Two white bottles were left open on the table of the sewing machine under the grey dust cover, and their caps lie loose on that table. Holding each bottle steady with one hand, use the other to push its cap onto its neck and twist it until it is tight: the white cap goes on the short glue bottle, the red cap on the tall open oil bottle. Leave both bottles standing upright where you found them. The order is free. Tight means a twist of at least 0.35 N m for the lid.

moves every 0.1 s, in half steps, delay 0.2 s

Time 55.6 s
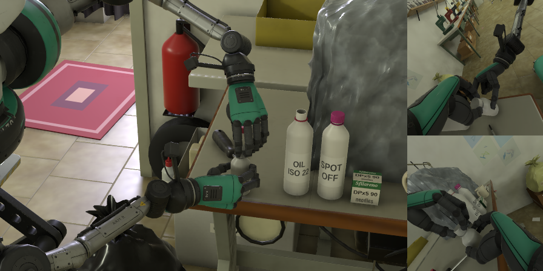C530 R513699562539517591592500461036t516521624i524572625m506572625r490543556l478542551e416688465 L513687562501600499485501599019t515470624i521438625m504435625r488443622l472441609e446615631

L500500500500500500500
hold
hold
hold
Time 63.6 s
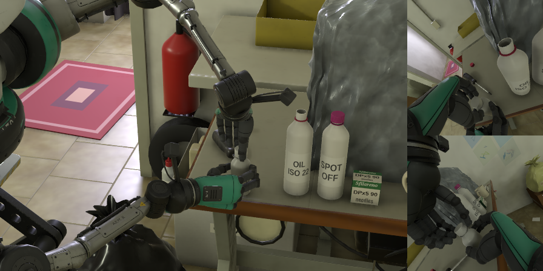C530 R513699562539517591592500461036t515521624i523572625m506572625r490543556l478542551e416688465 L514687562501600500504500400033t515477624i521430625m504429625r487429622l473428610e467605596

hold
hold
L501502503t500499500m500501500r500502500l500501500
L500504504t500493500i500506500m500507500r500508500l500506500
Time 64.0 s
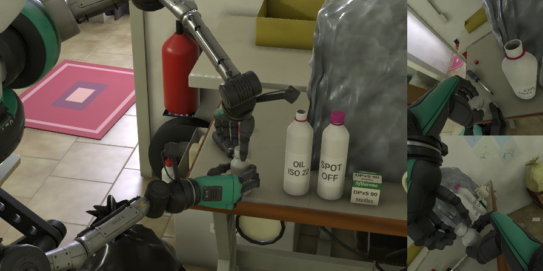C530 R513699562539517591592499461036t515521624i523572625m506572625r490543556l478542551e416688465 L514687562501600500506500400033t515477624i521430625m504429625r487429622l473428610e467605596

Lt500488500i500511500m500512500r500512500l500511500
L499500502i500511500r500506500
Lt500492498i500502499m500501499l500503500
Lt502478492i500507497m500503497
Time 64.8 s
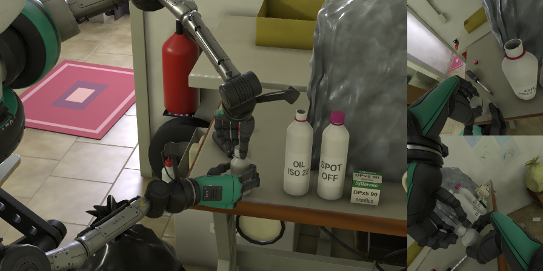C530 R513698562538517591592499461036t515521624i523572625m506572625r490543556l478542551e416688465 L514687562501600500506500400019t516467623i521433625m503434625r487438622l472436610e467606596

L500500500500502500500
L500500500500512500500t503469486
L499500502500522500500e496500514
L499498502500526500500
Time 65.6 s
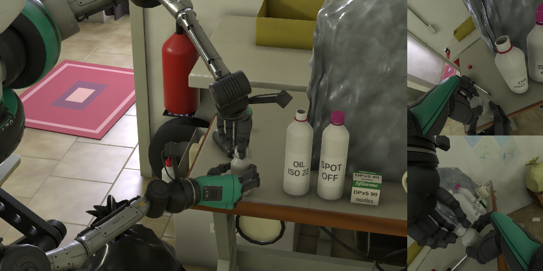C530 R513699562539517591592499461036t516521624i523572625m506572625r490543556l478542551e416688465 L514688562500600500482500402018t517468624i521434625m503436625r487441622l472439610e465604600

L500498500500528500500t500468486m501511496
L500498500501528498500
L500498500501528498500t497468486
L500498500500528500500
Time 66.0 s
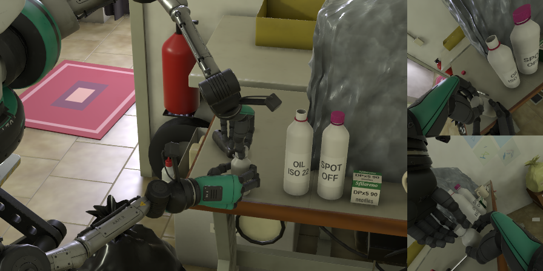C530 R513699562539517590592500461036t516521624i523572625m506572625r490543556l478542551e416688465 L514688562500600499462500408018t519468624i520434625m503437625r487441622l472439610e463603603

L500498500500528500500
Rt501536487i499481495m499484495 L500498500500530500500
L500498500500528500500t494468485
L500498500500520500500
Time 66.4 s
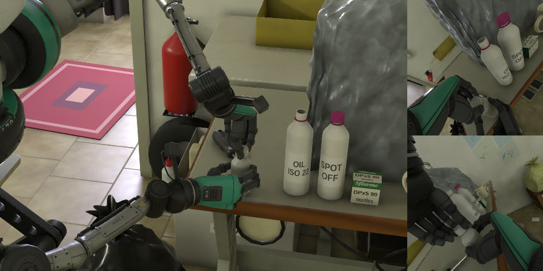C530 R513699562539517590592500460036t517521624i523572625m506572625r490543556l478542551e416688465 L514688562500600499444500417017t521468624i520434625m503437625r487441622l472439610e461602607

L500498500501514498500
L500498500501512498500t491469486e496504509
L500498500500512500500
L501498498500510500500
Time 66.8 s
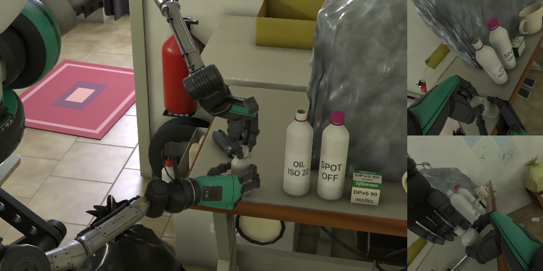C530 R513699562539517590592500460036t517521624i524572625m506572625r490543556l478542551e416688466 L514688562500600500435500424017t521467624i520434625m503437625r487441622l472439610e460602610

Rt500536487 L501498498500510500500t490470485m502510495
L498498499500512500500t489470485
L498498499500512500500
L500498500500512500500t488470486
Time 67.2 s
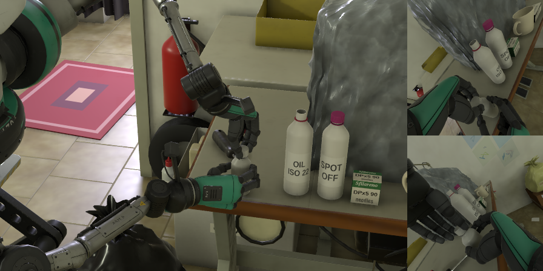C530 R513699562539517590592500460036t516521624i524572625m506572625r490543556l478542551e416688465 L514688562500600500430500429017t521467624i520434625m503436625r487441622l472439610e459602611

L500498500500512500500
L500498500500512500500t487470486m502511495
R500500500500500500500 L500500500500498500500
hold
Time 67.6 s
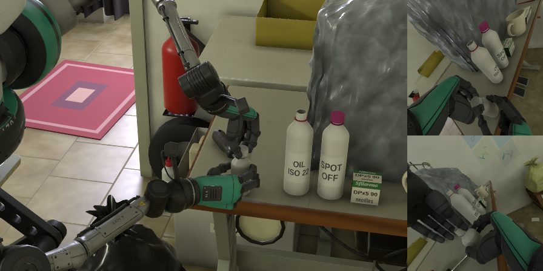C530 R513699562540517590592500460036t516521624i524572625m506572625r490543556l478542551e416688465 L514688562500600500425500434017t521467623i520434625m503436625r487441622l472439610e458602613

hold
hold
Rt500537486
Lt490478491i500515495m501508496
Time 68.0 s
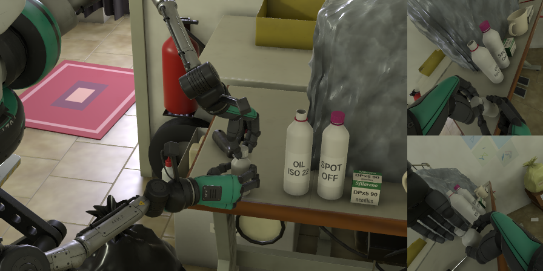C530 R513699562540517590591500459036t516521624i524572625m506572625r490543556l478542551e415688466 L514688562500600500427500432017t520467624i520434625m504436625r487441622l472439610e458602612

Lt496494498i500504499m500503499
Lt500501500i500499500m500499500r500499500l500499500
Lt500501500i500499500m500499500r500498500l500498500
Lt499502500i500498500m500497500r500497500l500497500
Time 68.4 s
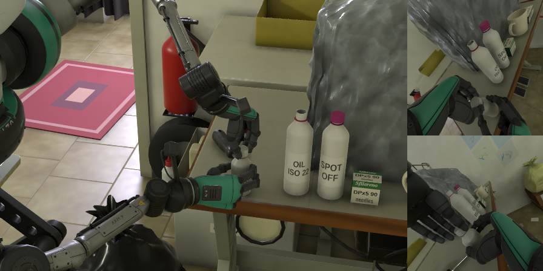C530 R513698562540517590591500459036t515521624i524572625m506572625r490543556l478542551e415688466 L514688562500600500427500432019t522469624i520434625m503436625r487441622l472439610e458602612

Lt498502500i500497500m500497500r500497500l500497500
Lt497508500i500494500m500493500r500492500l500492500
Lt494511500i501493500m501493500r500488500l501490500
Lt494510500i501496500l501490500
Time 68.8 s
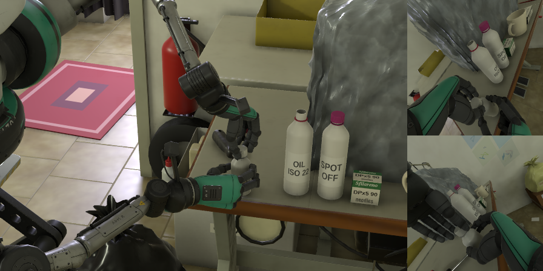C530 R513698562540517590592500460036t514521624i524572625m506572625r490543556l478542551e416688466 L514688562500600500426500432026t521472624i520430625m503432625r487436622l472435610e458602612

R500500500 L500498500t496504500i501499500l500493499
hold
hold
Rt502534488i498482495 L500496500i500499500m500499500r500499500l500499500
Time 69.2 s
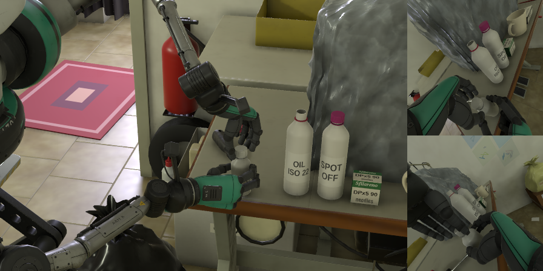C530 R513698562540517590592500460036t514521624i524572625m506573626r490543556l478542551e416688465 L514688562500600500426500432039t515481624i521426625m504426625r487426622l473424609e458602612

Rt500517496i499491498m500492498 L500474500t500503500i500496500m500496500r500496500l500496500
Rt500499500i500501500m500500501 L500452504500502500500
R500498500m500501500 L501452527
Rt500499500i500502500m500502500 L503468552500504500500
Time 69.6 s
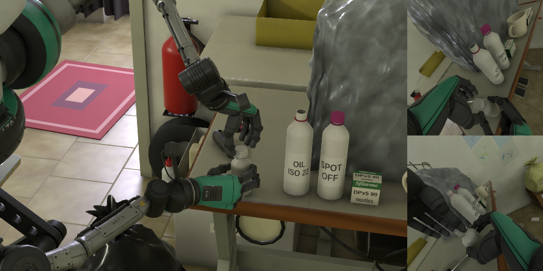C530 R513699562540517590592500460038t515520624i524573625m506573626r490543556l478542551e416688465 L514682562500600500426500433044t515482624i521423625m504423625r487423622l473421609e456600613

R499498502t500499500i500502500m500502499 L505494579500504500500
Rt500498500i500503500m500503500 L508514598500504500500
Rt500491500i500508500m500508500r500500503l500499501 L507524604502504501500
Rt500491500i500510500m500509500r500500504l501498505 L506524606503504499500
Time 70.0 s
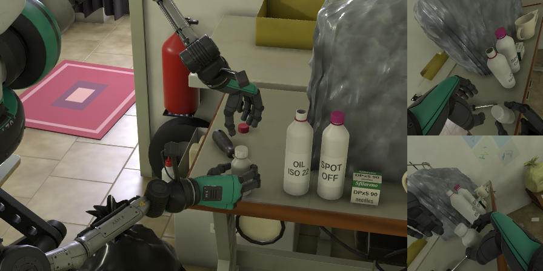C530 R513698562540517590592500460043t515518624i524576625m506576626r490543556l478542551e416688465 L515680578500600499424499435046t515483624i521423625m504422625r487422622l473420609e447603626

Ri500507500m500506500r500499504l500499504 L506524606501504498500
R497496497t500498500i499502500r500498506l500499503 L504524605500504500500e437566555
R490494478r500497504l501498503 L505524604502504501500e440570545
R482492454r500498503l501498503 L505526604
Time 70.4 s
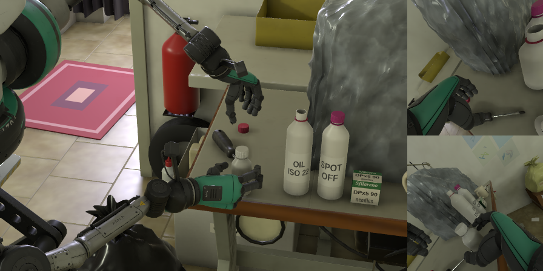C530 R513698561540517590592500460060t514510624i524584625m506584626r490542561l478540555e416688465 L517685600500600499422499438046t515483624i521423625m504422625r487422622l473420609e434615639

R477488434r500500502 L505526604503502499500
R480476429r500500502e488492426 L505526599503504499500
R503466446497506501500l500501501e507480446 L502540576
R529458470494514504500e530474478 L502552549500502500500
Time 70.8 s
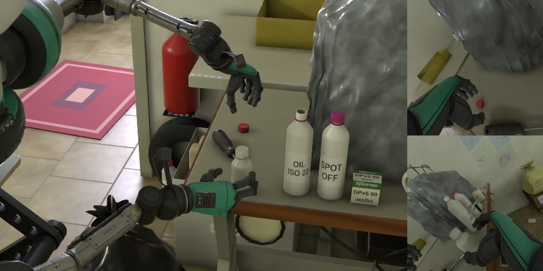C530 R509695549540518590591500460059t514510624i523584625m506584626r490540565l479538558e412688452 L518691622500600500420500440046t515483624i521423625m504422625r487422622l473420609e423629645

R556450493491520505500l500501501e551470515 L503556523
R574446508490522507500l500500501e561464539 L501550507
R576444513490520507500e561460550 L500528500
R568450514491518505500e553460553
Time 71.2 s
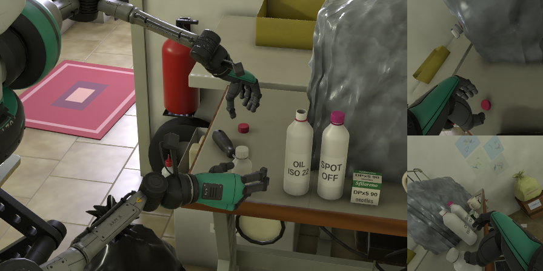C530 R520686546550524583585500448059t514510624i523584625m506584626r490540566l478539559e422681453 L519703628499600499420499441046t515483624i521423625m504422625r487422622l473420609e423630645

R554458512492516503500e540466547
R541468508494514504500e529472538
R522482504 L500500500
hold
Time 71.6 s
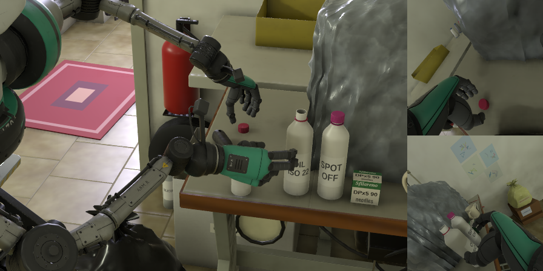C530 R533677548559530575579500439059t514510624i523584625m506584626r490540566l478539559e431674462 L519704628500600500420500441046t515483624i521423625m504422625r487422622l473420609e423629645

hold
hold
hold
L503516495
L506534492
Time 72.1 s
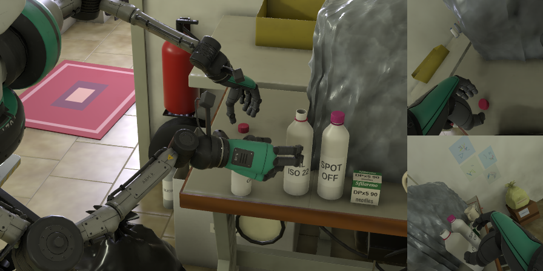C530 R534676548559531574578500438059t514510624i523584625m506584626r490540566l478539559e432673463 L519704628500600500420500441046t515483624i521423625m504422625r487422622l473420609e423629645

R501500498 L505536494
L501528498
L498514499
hold
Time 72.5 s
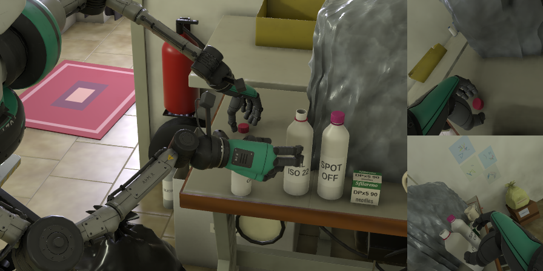C530 R534676548559531574578500438059t514510624i523584625m506584626r490540566l478539559e432673463 L520711627499600500420499440046t515483624i521423625m504422625r487422622l473420609e429624643

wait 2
L500500500
hold
R505502513t501498500i500502500m500502500e508490510 Lt500494500i500505500m500506500r500506500l500507500
R517508534e523470526 Lt500488500i500511500m500511500r500512500l500512500
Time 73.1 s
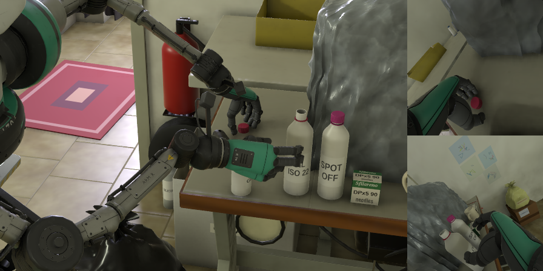C530 R534676548559531574578500438059t514510624i523584625m506584626r490540566l478539559e432673463 L520711627500600500420499440046t515483624i521423625m504422625r487422622l473420609e429624643

R528510550e533456544 Li500512500m500512500r500512500l500513500
R533516553e532450554 Lt500490500i500512500m500512500r500511500l500511500
R530514545e526454554 Lt500499500i500502500m500501500r500505500l500504500
R524510533e517462543 Lt501487496i500506498m500503498r500503500l500502500
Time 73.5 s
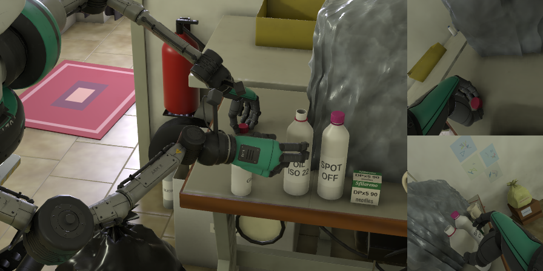C530 R539679557559531574578500438062t515508624i523585625m506585626r490540566l478539559e437665472 L520711627500600500420499440023t515472624i521435625m504434626r487435622l472434609e429624643

R518508524e511472538 Lt502473490i499511496m500505497
R516508518e503482537 Lt503467486i499516494m500509496
R511504514e499488530 Lt503471488i499516494m500510496
R506502507e499496517 Lt502478492i499515495m501512496r500502500l500503500
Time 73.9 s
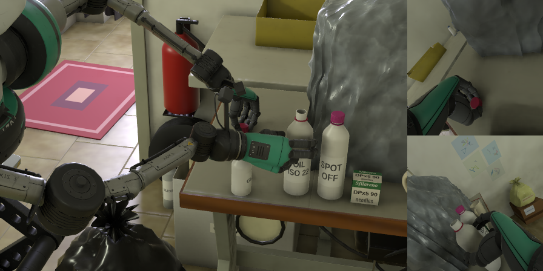C530 R544681563559531574578500438062t515508624i523586625m506585626r490540566l478539559e440659480 L520711627500600500420500440018t516468623i521435625m504433625r487438622l472435609e429624643

Re500500504 Lt501482494i499514496m501511497
hold
Li500513496
Lt501481494i500511497m500509497
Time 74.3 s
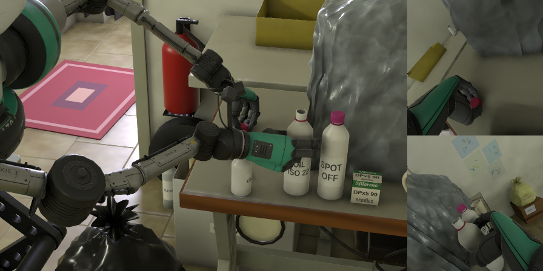C530 R544682564559531574578499438062t515508624i523586625m506585626r490540566l478539559e440658482 L520711627500600500420499440019t516469623i521436625m504434626r487439622l472438609e429624643

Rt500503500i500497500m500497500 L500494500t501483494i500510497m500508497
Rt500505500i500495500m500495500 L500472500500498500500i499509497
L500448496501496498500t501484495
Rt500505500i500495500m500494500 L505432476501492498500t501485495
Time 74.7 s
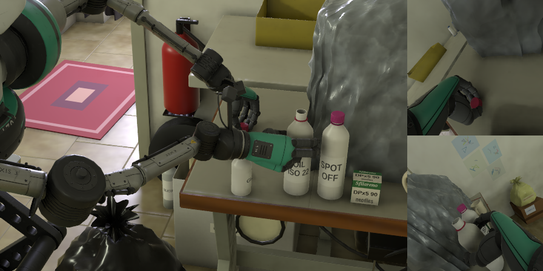C530 R545682564559531574578499438058t515510624i523583625m506583626r490540566l478539559e440658482 L520709627500600500420499440019t516469624i522436625m503434626r487440622l472438609e428625643

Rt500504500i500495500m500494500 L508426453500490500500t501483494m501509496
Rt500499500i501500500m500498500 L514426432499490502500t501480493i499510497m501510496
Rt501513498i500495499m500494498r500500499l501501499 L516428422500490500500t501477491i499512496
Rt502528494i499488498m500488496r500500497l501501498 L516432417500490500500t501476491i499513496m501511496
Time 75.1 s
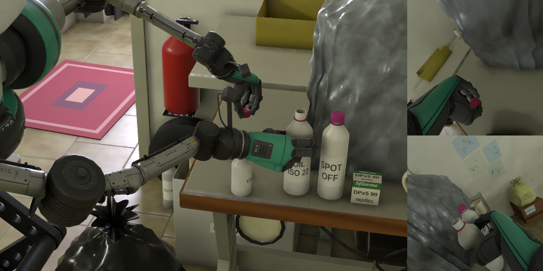C530 R544682564559531574578499438052t515512625i524579626m506579626r490540566l478539559e440658482 L521694618500600499424500435018t516468623i521437625m503434625r487440622l472438609e430620642

Rt503538490i498482497m500483494l501501497 L516434417500490500500t502474490i499514495m501513495r500502500l500501500
Rm499482494r500500497 L521434417499488502500
Rt503537489i498480496m499480494r500500497l501500498 L525434417499488502500t502475490
Rl500500498 L533436418500490500500t501477491i500513496
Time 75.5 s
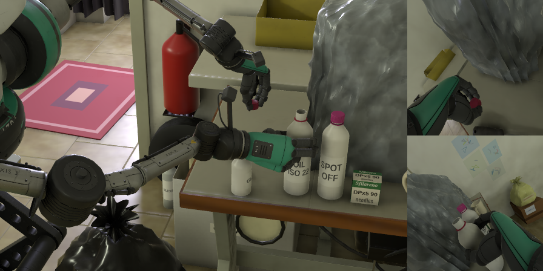C530 R544682564559531574578499438048t516515624i524579625m506578625r490540563l479540556e440658482 L525680601500600500430500429017t516468623i521438625m503434626r487441622l472439609e441606632

Rr500500497l500500498 L539440421498490499500e547464436
L544442423498490499500t501478492i499511496m501512495
Rt502537489r500501497l500501498 L546442424500490500500t501479493m501512496
L545442422500488500500t501480493i499510497
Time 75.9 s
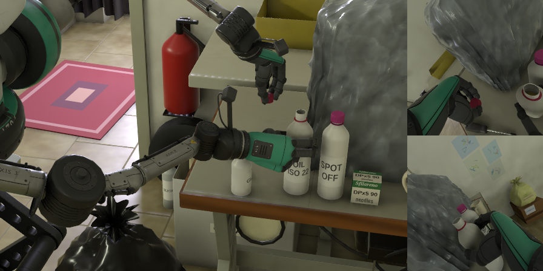C530 R544682564559531574578499438048t516515624i523579625m506578625r490540560l479540554e440658482 L533667584500600500436500423017t515468623i522438625m503434626r487442622l472439609e452598618

L544444423498488499500t501481493i499510497e542496423
Rr500501498l500501498 L542450429498490499500i500509497m501511496e541514431
L534464441500492500500t500482494i499509497e538528442
L521496464e528534469
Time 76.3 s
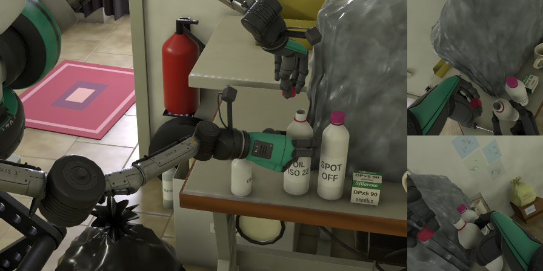C530 R544682564559531574578499438048t516515624i523579625m506578625r490541558l478541552e440658482 L542655568500600500443500418017t515468624i521438625m503434626r487442622l472439609e461596600

L509522486e515526491
Rr500501499 L501522498i499508497e506514501
L499508502t501482494e501504503
Le498500504
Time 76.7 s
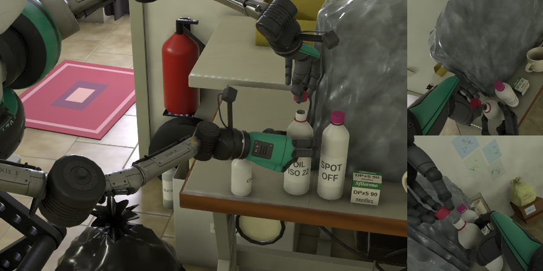C530 R544682564559531574578499438048t516515624i523579625m506578625r490542556l478542551e440658482 L545656563500600500444500417018t515469624i521438625m503434626r487442622l472439609e465601596

L500498500500498500500
L500498500
Lt501481493i500509497
hold
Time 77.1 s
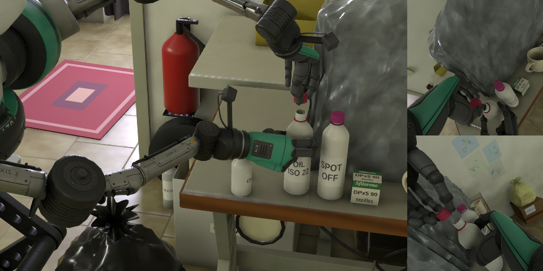C530 R544682564559531574578499438048t516515624i523579625m506578625r490542556l478542551e440659482 L545656563500600500445500417018t515469624i521438625m503434626r487442622l472439609e465601596

L499504497
L501508494t501480493m501512495
L501510494i499510497
L501508494e504512500
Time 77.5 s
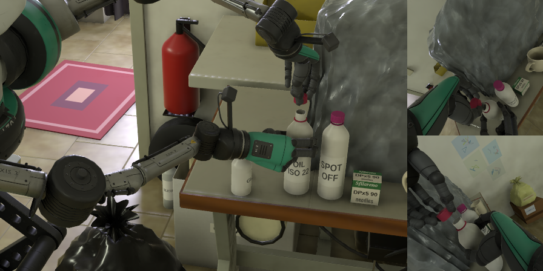C530 R544682564559531574578499438048t516515624i523579625m506578625r490542556l478542551e440659482 L545657563500600500445500417017t515468624i522438625m503434626r487442622l472439609e466602596

L501510494e504514502
L501510498
L501510498
L500510500
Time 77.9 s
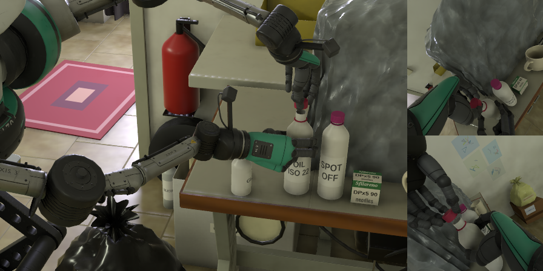C530 R544682564559531574578499438048t516515624i523579625m506578625r490542556l478542551e439658482 L546659562500600500445500417017t515468624i522438625m504434626r487442622l472439609e466604595

L500510500
L500510500
L500510500
L498512499
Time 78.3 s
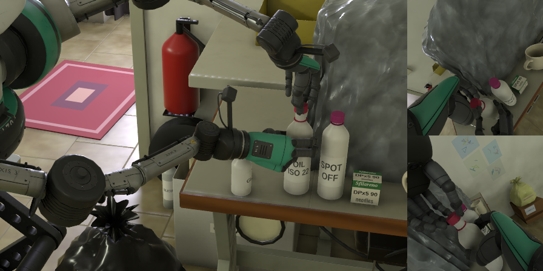C530 R544682564559531574578499438048t516515624i523579625m506578625r490542556l478542551e439658482 L546662562500600500445500417017t515468624i522438625m504434626r487442622l472439609e467605595

L498512499t501481494i499509498
L500510500
L500510500
L498512499
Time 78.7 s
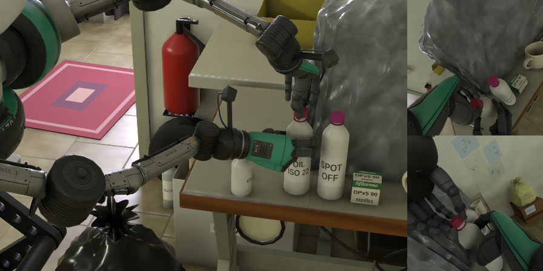C530 R544682564559531574578499438048t516515624i523578625m506578625r490542556l478542551e439658482 L546664562500600500445500417018t515469624i521439625m504435625r487442622l472439609e467605595

Rt501537489m500481495r499501500 L500498500t501482494i499506497m501510496
L500498500
Li499506498
hold
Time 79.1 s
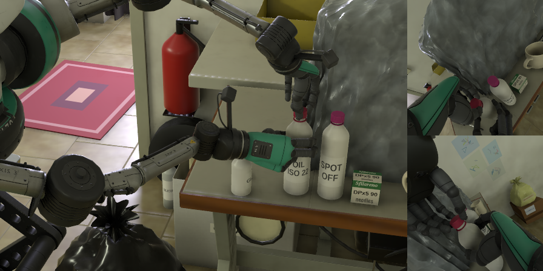C530 R544682564559531574578499438048t515515624i523578625m506578625r490543556l478542551e439658482 L546664562500600500445500417018t515469624i521439625m504435625r487442622l472439609e467605595

hold
hold
L500502500500542500500
L498502499500584500500t501480493i499508497m501511496
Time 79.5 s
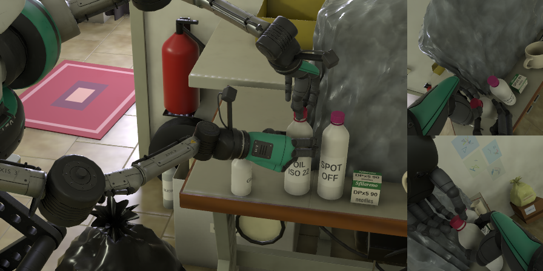C530 R544682564559531574578500438048t515516624i524579625m506578625r490543556l478542551e440658482 L546664562500600500445500417018t515469624i521438625m504435625r487442622l472439609e467605595

L496502500499600502500
L496502500500602500500
L496502500500602500500t500479492e461510570
L496502500500602500500t501478492e464504554
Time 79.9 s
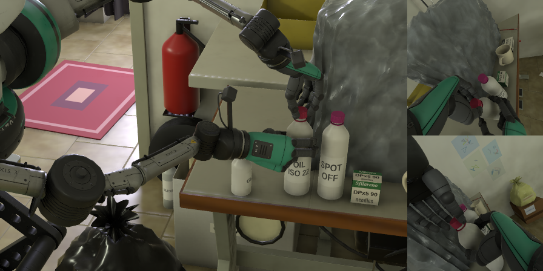C530 R544682564559531574578500438048t515516624i523579625m506578625r490543556l478542551e439658483 L545664561500600500405500469018t516469624i520439625m504435625r487442622l472439609e460606612

L497502503500598500500i500509497e472502538
L498502504500590500500t500477492
L500502504500586500500t500478492
L500504504500586500500t500479492
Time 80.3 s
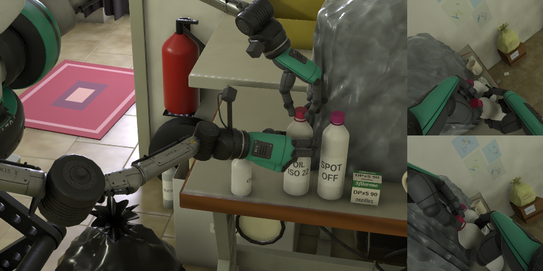C530 R544682564559531574578500438048t515516624i523579625m506578625r490543556l478542551e440658483 L544664561499600501408499539017t516469624i521439625m504435625r487442622l472439609e455607620

L498504504499588502500
L498506504499590502500e531526466
L499506502499584502500e534508450
L498504499498550499500t499477492
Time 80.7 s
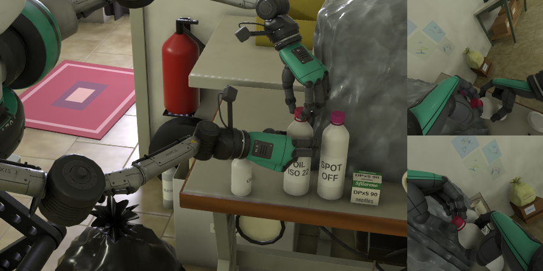C530 R545682564559531574578500438048t515516624i523579625m506578625r490543556l478542551e439658483 L544664562500600501451499587017t516469624i521439625m504435625r487442622l472439609e459614617

hold
hold
L501504503501502503500
L502504501
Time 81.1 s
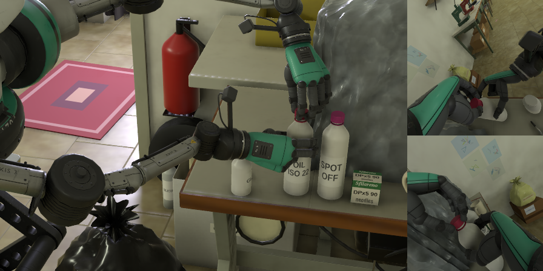C530 R544682564559531574578500438048t515516624i523579625m506578625r490543556l478542551e439658483 L543664562501600500471501596017t516469624i521439625m504435625r487442622l472439609e461614613

hold
L500500500500500500500
hold
hold
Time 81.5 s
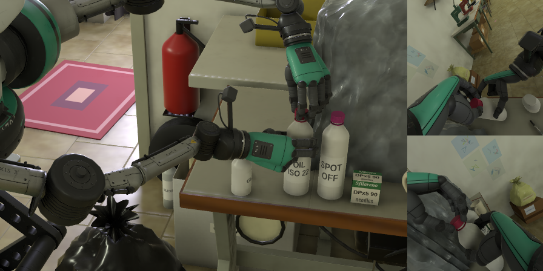C530 R545682564559531574578500438048t515516624i523579625m506578625r490543556l478542551e439658483 L543664562500600500472500596017t516469624i521439625m504435625r487442622l472439609e461614613

hold
L500500500
hold
Lt498478492
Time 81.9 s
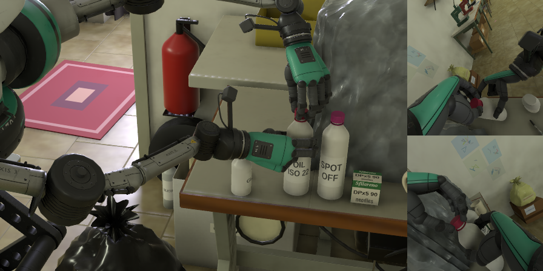C530 R545682564559531574578500438048t515516624i523579625m506578625r490543556l478542551e439658483 L543664562500600500472500596017t516469624i521439625m504435625r487442622l472439609e461614613

hold
Lt498481493i499507498m501510496
Lt500492498i500503499m500504499
Lt501500500i500499500m500499500
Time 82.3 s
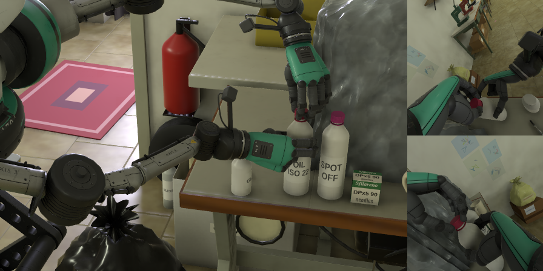C530 R545682564559531574578500438048t515516624i523579625m506578625r490543556l478542551e439658483 L543664562500600500472500596018t515469624i521439625m504435625r487442622l472439609e461614613

Lt501501500i500499500r500499500l500499500
Lt500501500i500498500m500498500r500497500l500497500
Lt500501500i500498500m500498500r500496500l500496500
Lt500504500i500495500m500495500r500494500l500494500
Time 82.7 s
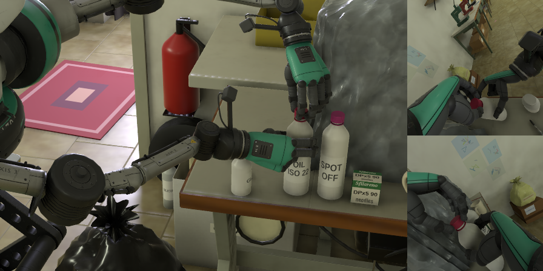C530 R544682564559531574578500438048t515516624i523579625m506578625r490543556l478542551e439658483 L543664562500600500472500596022t516472624i521437625m504433625r487441622l472438609e461614613

Lt499506500i500494500m500497500r500490500l500490500
hold
Lt499502500i500497501
Rt503537489 L500498500500498500500
